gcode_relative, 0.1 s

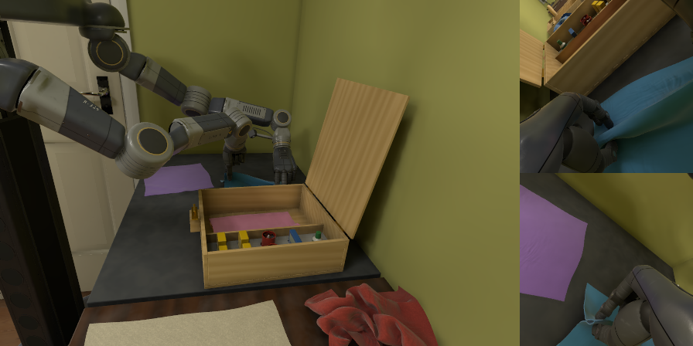R 423 259 54, 0 0 -100, -19 98 0, 2, tips 14 25 124, 19 39 121, 6 45 63, -10 43 56, -22 42 51. L 592 258 14, 1 -1 -100, -19 98 -1, 26, tips 17 -36 120, 23 -69 124, 6 -86 124, -10 -40 63, -21 -39 57. Base. Camera 579 -656 469, -5 91 -40, 100 8 5

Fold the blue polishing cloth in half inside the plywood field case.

T1 G91 G1 X0.0 Y0.0 Z0.0 A0.0 B0.0 C0.0 S0.0
T2 G91 G1 X0.0 Y0.0 Z0.0 A0.0 B0.0 C0.0 S5.5
T2 M100 (thumb) 0.0 -2.3 -0.5
T2 M100 (index) 0.2 2.8 -0.1
T2 M100 (middle) 0.1 2.5 -0.3
T2 M100 (little) -0.3 -0.5 -1.2
